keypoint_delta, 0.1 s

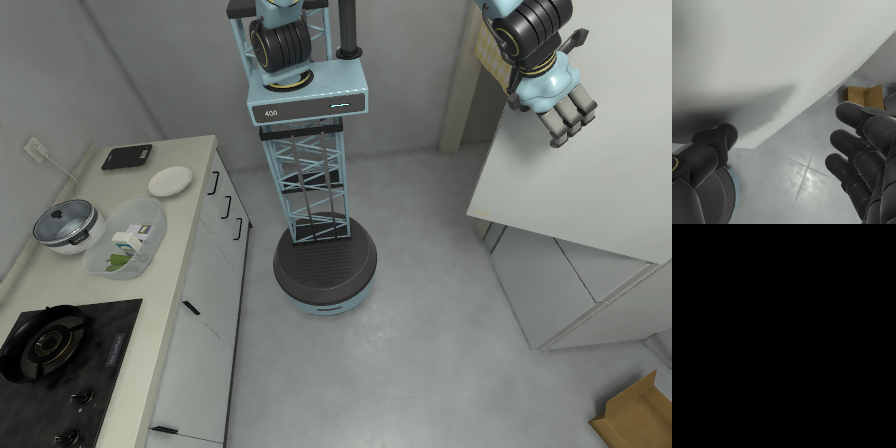R 435 436 624, 53 81 25, 43 -1 -90, 94, tips 0 -59 176, 30 58 178, 0 58 178, -30 58 178. Camera 976, -6 78 62, 100 8 0

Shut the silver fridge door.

R517500551502501497497500505t500501500i500500500m500500500
